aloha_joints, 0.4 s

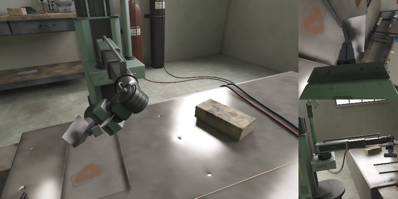R joints 4 155 155 -51 -108 14, 694 -178 606, -35 -71 -60, -27 -54 80, 1. Torso joints 247. Camera 1192 -172 960, -82 32 -48, 38 92 -3
[0.066, 0.155, 0.155, -0.883, -1.883, 0.248, 0.01, 0.247]

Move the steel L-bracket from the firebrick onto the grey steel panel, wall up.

[0.066, 0.155, 0.155, -0.883, -1.883, 0.249, 0.00, 0.204]
